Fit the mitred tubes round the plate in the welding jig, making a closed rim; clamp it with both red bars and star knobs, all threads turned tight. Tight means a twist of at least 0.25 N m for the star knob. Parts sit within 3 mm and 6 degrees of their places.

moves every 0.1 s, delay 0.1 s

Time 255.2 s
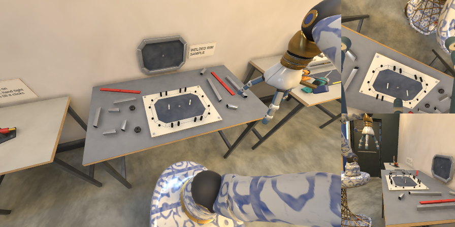C550 R577584332500600500403500476142t500418647i571541647m429541647e567543254

hold
R500502500
R500508500e500508500
R500515500e500516500
R500521500e500521500
R500526500e501522499
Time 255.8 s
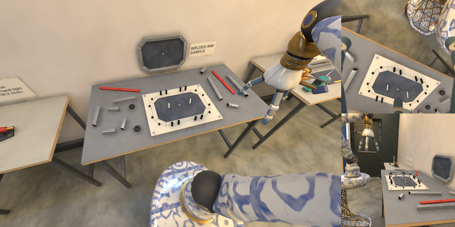C550 R577584332500600500403500476142t500418647i571541647m429541647e567542254

R500525500e501522499
R500522500e500521500
R500520500e500521500
R500520500e500521500
R500520500e500521500
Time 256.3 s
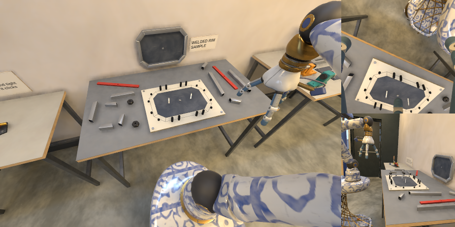C550 R577586332500600500403500476142t500418647i571541647m429541647e568543253

R500520500e500521500
R500520500e500521500
R500520500e499521500
R500516500e499521501
R500509500e499515502
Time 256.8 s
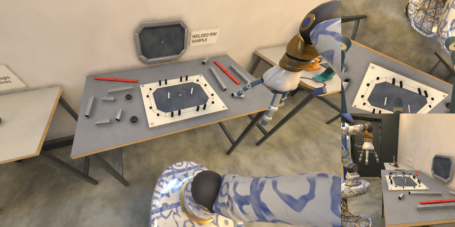C550 R577585332500600500403500476142t500418647i571541647m429541647e568542253

hold
hold
hold
hold
hold
R501502504500503500500t500505500i495497500m505497500
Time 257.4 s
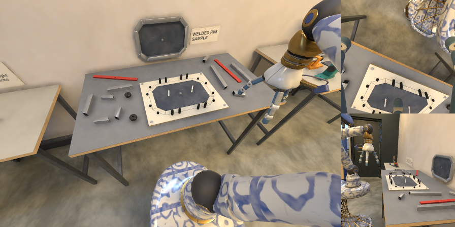C550 R577584332500600500403500476142t500418647i571541647m429541647e567543254

R503505509500508500500t500511500i491495500m509495500
R506508517500514500500t500511500i490494500m510494500
R508510523501519499500t500510499i491495499m509495499
R509512527501522499500t500507500i491495500m509495500
R509513527501523500500t500506500i490495500m510495500
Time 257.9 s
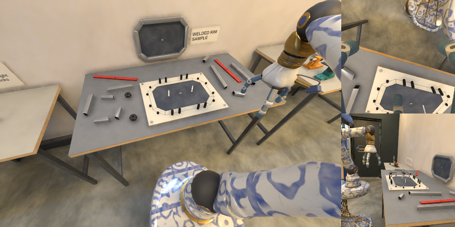C550 R579587338500600500400500494122t500430647i560534647m440534647e565541260

R510514528501523500500t500505500i490494500m510494500
R510513528501523499500t500506500i490494500m510494500
R509513528501523499500t500507500i490494500m510494500
R509513528501523499500t500508500i490494500m510494500
R510514529502524499500t500509500i490494500m510494500
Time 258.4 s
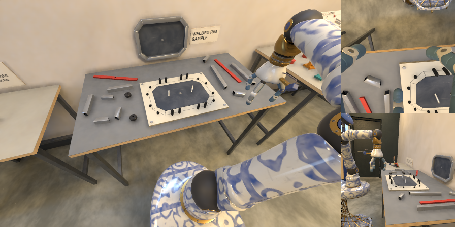C550 R584594353500600500407500536094t500440647i545526647m455526647e565540274

R510514528502524500500t500509500i490494500m510494500
R509514527501523500500t500509500i496497500m504497500
R510514528501523500500t500509500i495497500m505497500
R509514528501523499500t500512500
R510514527501523499500t500502500i495498499m505498499
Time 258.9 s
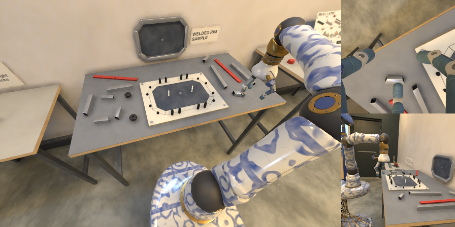C550 R589601368500600501430499572068t500454647i535520647m465520647e570546288

R509514528501522500500t500510497i484491495m516491495
R509514528501522500500t500504500i499500500m501500500
R510515528501523500500t500509498i493496498m507496498
R509515527501523500500t500500501i507504502m493504502
R509516527501523500500
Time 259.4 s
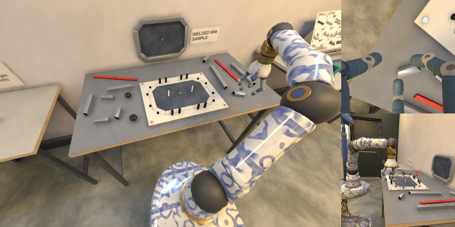C550 R594609382500600501466499594048t500465646i526515645m474515645e574555303

R509516527501523500500
R509517527501522499500
R509519527501522499500e500528530
R509520526501521500500e500533531
R509521524500519501500
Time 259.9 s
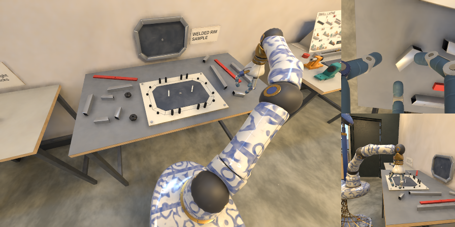C550 R599618397501600501507499600055t500464646i531518646m469518646e574568319

R505519516500513500500
R502514508499506500500
R502506502500502500500
R500503501
hold
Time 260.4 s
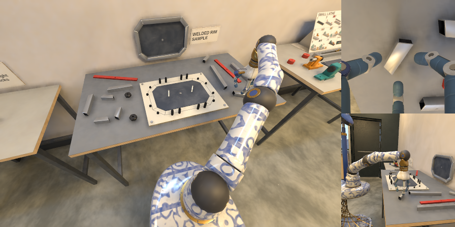C550 R601627404499600500527500596056t500464646i531518646m469518646e572580330

hold
R500508501t500502500i498499500m502499500
R500516502t500508500i493496500m507496500
R500520501t500511500i490494500m510494500
R500519501t500511500i490494500m510494500
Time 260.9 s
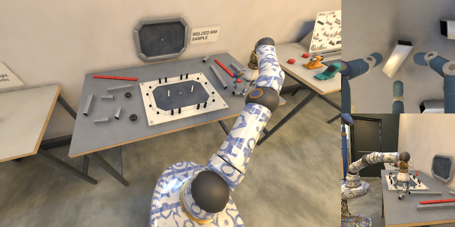C550 R601630404500600500527500596051t500467646i529517646m471517646e573580328

R500511500t500511500i490494500m510494500
Rt500501499i498498499m502498499
R500500500t500504497i496496497m504496497
Rt500506496i495495495m505495495
Ri495495497m505495497
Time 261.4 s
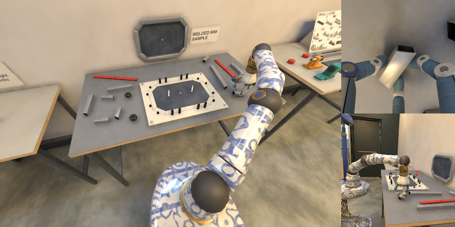C550 R601635404500600500527500596032t500474646i520512646m480512646e575580327

Rt500509497i495495498m505495498
Rt500508498i494495498m506495498
R500498500
R500493500
R499487499500501500500e499501502
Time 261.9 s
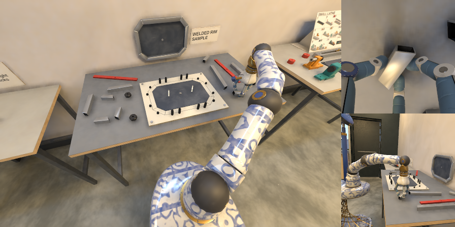C550 R601635404500600500527500596028t500475646i516511645m484511645e575580327

R497475498501503500500e497495501
R494466497501507499500e494488498
R484467495502518499500e496477489
R475477492502528500500e499470480
R470486489501533502500
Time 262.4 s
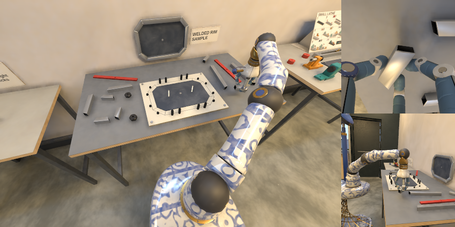C550 R598623403501600502540498592026t500474647i515511644m485511644e573575325

R469491489501535502500
R469496489500535502500
R468497489500536503500
R469499490500536503500
R470499490500535503500
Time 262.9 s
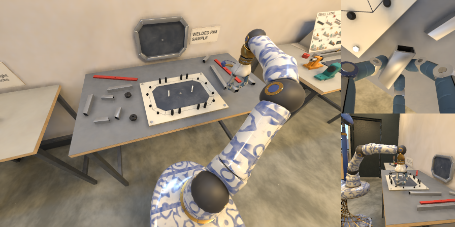C550 R581618398500600503586498551026t500474647i515511644m485511644e571561315

R469500489499535503500
R469501489499535503500
R469504490499535502500e489487490
R470506490499534502500
R473510491499531502500
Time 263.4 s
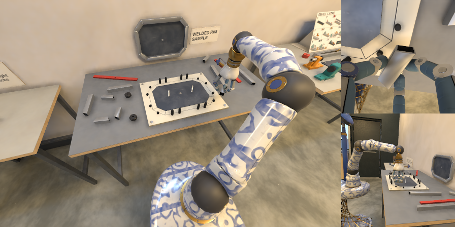C550 R565619392498600502599502489026t500474647i515511644m485511644e565552309

R478513493499525502500
R486514496499515501500e501499498
R495512498500507501500e507503500
R499507499e506503500
hold
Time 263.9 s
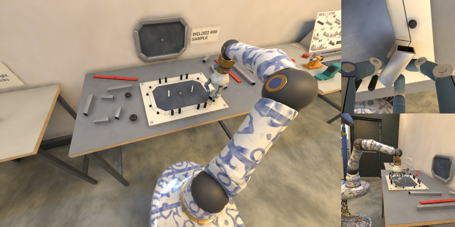C550 R555626389497600502588504453026t500474647i515511644m485511644e563550307

R500500500
hold
hold
hold
R500500500
R500502499500499500500
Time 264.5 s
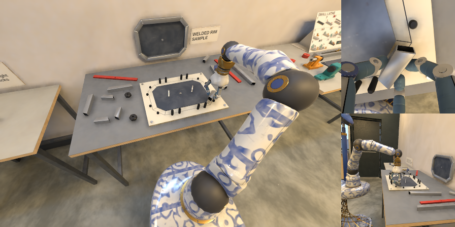C550 R555626389496600502588504452026t500474647i515511644m485511644e563550307

R500504499
R501504499499499501500
R501504500
R500505500
R499505499
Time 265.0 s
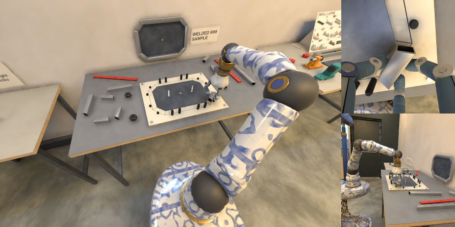C550 R555629389495600501588505454026t500474647i515511644m485511644e564551308

R500505500
R500504500
R500505500
R500505500
R500505500
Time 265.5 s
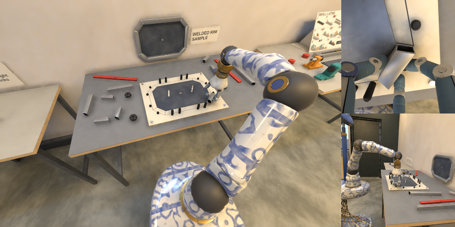C550 R555631389495600501589505454026t500474647i515511644m485511644e565552308

R500503500
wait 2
Rt500504498i499498499m501498499
Rt500501500i499500500m501500500
R500499500t500499500i501500500m499500500
R500498500t500498500i502501500m498501500
R500494500t500498500i503501500m497501500
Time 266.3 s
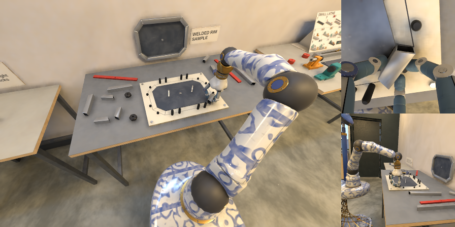C550 R555632389495600501588505454028t500473647i515512645m485512645e565552309

R500488500t500497500i503501500m497501500
R501475500500499500500t500492500i510504501m490505501
R505464500500496499500i512505502m488505502
R517462501500485499500i511505502m489504502
R530469502500475499500i507503501m493502501
